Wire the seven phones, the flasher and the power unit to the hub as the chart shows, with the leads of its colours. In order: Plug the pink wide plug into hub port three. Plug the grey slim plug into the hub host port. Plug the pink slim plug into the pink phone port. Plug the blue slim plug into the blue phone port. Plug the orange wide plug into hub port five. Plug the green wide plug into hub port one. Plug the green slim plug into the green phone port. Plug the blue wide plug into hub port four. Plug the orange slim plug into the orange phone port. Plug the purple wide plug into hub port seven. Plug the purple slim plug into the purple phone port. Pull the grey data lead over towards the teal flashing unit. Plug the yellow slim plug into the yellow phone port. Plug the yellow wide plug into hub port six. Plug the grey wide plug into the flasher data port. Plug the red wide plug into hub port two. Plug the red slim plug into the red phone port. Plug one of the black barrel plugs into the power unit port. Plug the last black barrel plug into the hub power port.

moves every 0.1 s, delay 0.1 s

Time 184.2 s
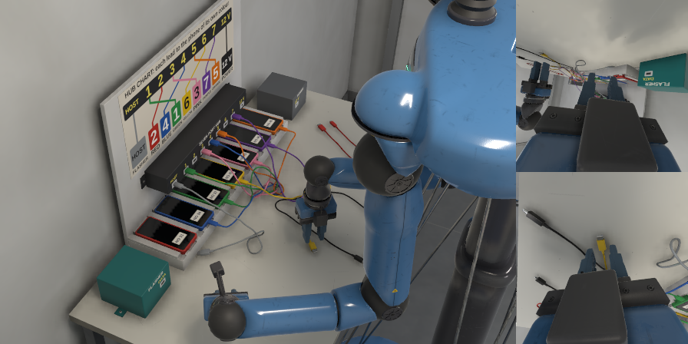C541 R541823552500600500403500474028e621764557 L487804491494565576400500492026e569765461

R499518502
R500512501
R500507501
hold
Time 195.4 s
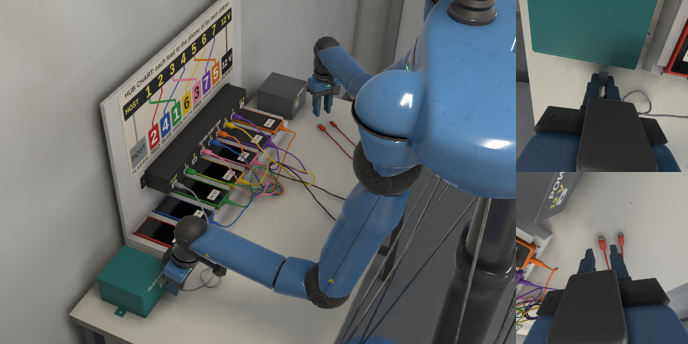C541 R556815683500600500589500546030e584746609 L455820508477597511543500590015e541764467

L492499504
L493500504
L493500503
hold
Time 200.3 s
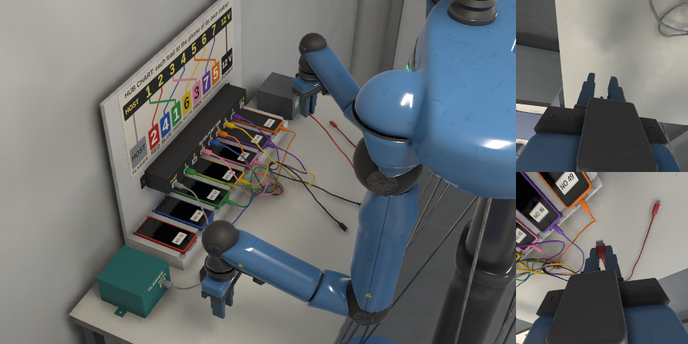C541 R540794654498600505576499565015e584757589 L486805481500600501543500590027e560766459

R468477463506493506500
R466482462506493507500 L500500500
R464487461505492507500
R464491460502492505500
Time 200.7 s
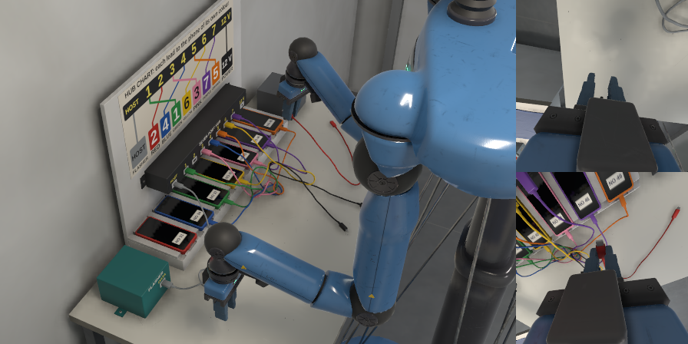C541 R523784634486598514567499574015e584761576 L487805480500600500543500590027e562766458

R464493460499492502500
R464493460499491501500
R464493460499491501500
R464495460498492501500
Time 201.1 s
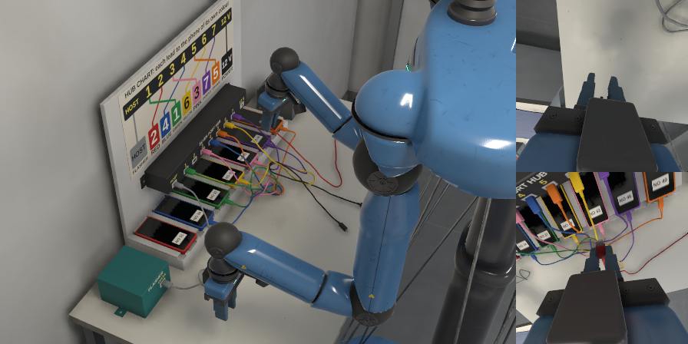C541 R507781616482598512557500582015e578760572 L487805480500600500543500590027e562766458

R464497462498493500500
R464501465497494497500
R465505467496495494500
R466507468496495493500
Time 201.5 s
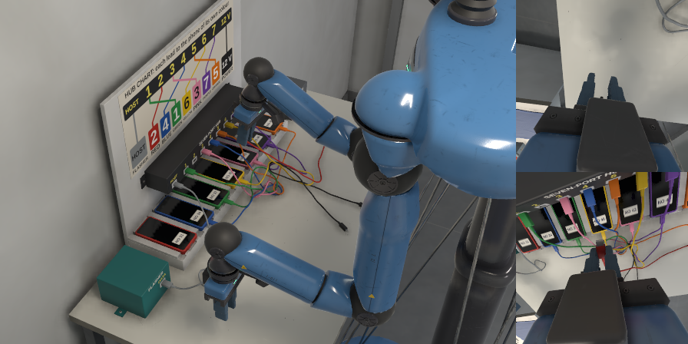C541 R491782600487599506549501587015e567756571 L487805480500600500543500590027e562766458

R466508471496495492500
R469509476497496492500
R473511483497497493500
R477513494498498496500
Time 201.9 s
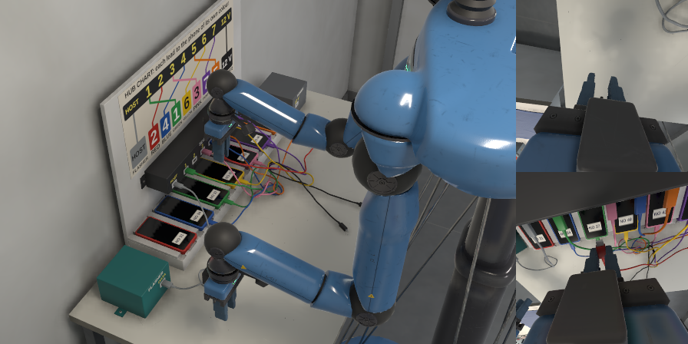C541 R479786590498600501544500590015e556751570 L487805480500600500543500590027e562766458

R482513502
R488511505
R493507504
R496503502
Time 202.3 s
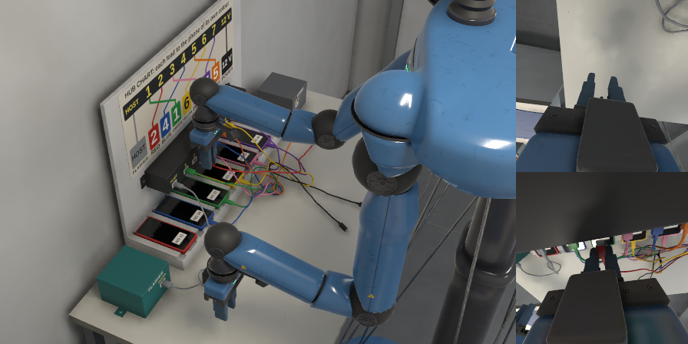C541 R471791590500600500543500590015e548744571 L487805480500600500543500590027e562766458

hold
hold
hold
hold
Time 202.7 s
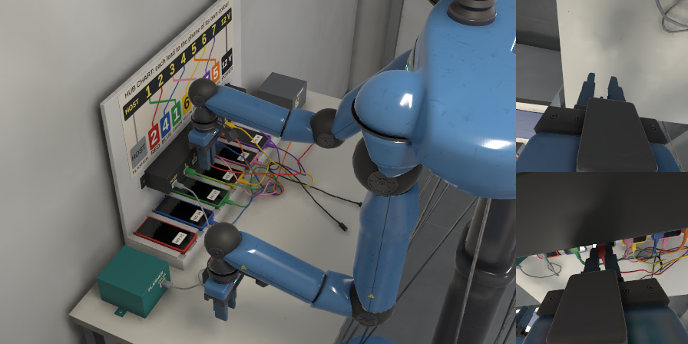C541 R471792590500600500543500590015e548744571 L487805480500600500543500590027e562766458

hold
hold
R497499502
R493499504
R491499505
